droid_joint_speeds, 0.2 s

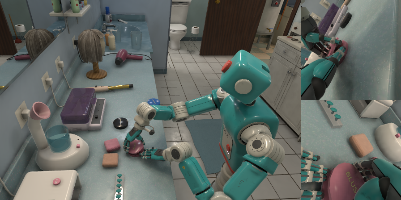R joints 67 10 -37 76 40 -91 23, 450 -28 844, -20 10 -97, 94 30 -17, 63, tips 4 -5 81, 13 70 82, 2 70 82, -10 68 80, -18 62 71. L joints 47 30 -46 119 36 -76 23, 370 22 815, 12 -9 -99, -79 59 -15, 17, tips 37 -69 49, 17 -95 64, -3 -96 72, -12 -97 63, -26 -81 57. Torso joints 255. Camera 452 565 1483, -7 -83 -56, -100 7 3

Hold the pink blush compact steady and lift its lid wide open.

[0.25, -0.14, 0.09, -0.56, 0.23, -0.11, -0.19, 0.20, 0.006, -0.003, 0.000, 0.000, 0.000, 0.000, 0.000, 0.000, 0.000, -0.005, 0.000, 0.003, 0.000, -0.005, 0.001, -0.01, -0.01, -0.01, -0.05, -0.01, 0.05, -0.02, 0.70, 0.000, 0.000, 0.000, 0.000, 0.000, 0.000, 0.006, -0.008, -0.010, 0.000, 0.000, 0.000, 0.000, 0.000, 0.000, 0.000]
